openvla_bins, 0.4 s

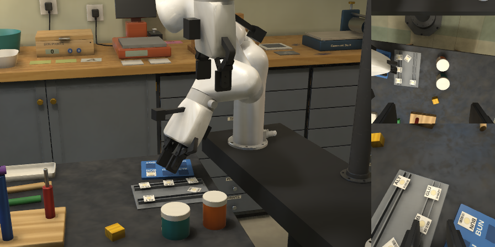R -37 88 1197, -47 88 -4, -54 -25 81, 36. L 53 -88 967, 0 94 33, 34 31 -89, 89. Camera 536, 0 -94 -33

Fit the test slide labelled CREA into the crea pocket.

156 136 109 118 69 120 103 128 128 128 128 128 128 255
